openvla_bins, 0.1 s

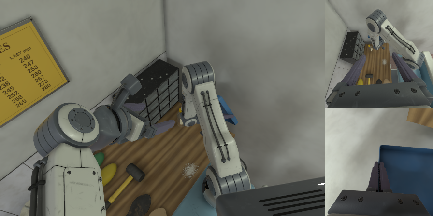R 340 40 992, 91 -2 41, -40 -27 88, 2. L -18 18 488, 46 -7 89, 81 45 -38, 80. Camera 1087, -6 -62 -78

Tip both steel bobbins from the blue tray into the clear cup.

125 131 128 132 132 125 0 128 128 128 128 128 128 255
